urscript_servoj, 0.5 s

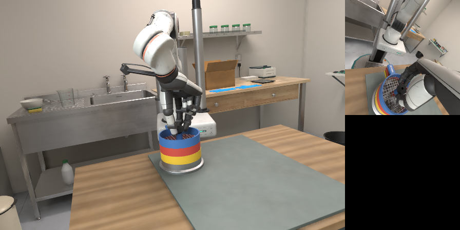R joints 7 33 74 -36 136 154, 561 -26 139, 0 0 -100, -85 52 0, 33, tips 21 40 177, 34 94 178, 9 94 178, -15 61 79, -31 59 72. Torso joints 505. Base. Camera 1316 -67 379, -97 3 -25, 6 99 -8
servoj([0.1219, 0.5788, 1.2939, -0.6264, 2.3664, 2.6821])
rq_move(193)
set_thumb([0.021, 0.040, 0.177])
set_index([0.034, 0.094, 0.178])
set_middle([0.009, 0.094, 0.178])
set_ring([-0.015, 0.061, 0.079])
set_little([-0.031, 0.059, 0.072])
set_torso([0.505])
set_base([0.000, 0.000, 0.0000])

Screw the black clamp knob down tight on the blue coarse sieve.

servoj([-0.0802, 0.5390, 1.3543, -1.0983, 2.3764, 1.9342])
rq_move(175)
set_thumb([0.022, 0.034, 0.177])
set_index([0.034, 0.098, 0.178])
set_middle([0.009, 0.098, 0.178])
set_ring([-0.015, 0.058, 0.090])
set_little([-0.031, 0.056, 0.081])
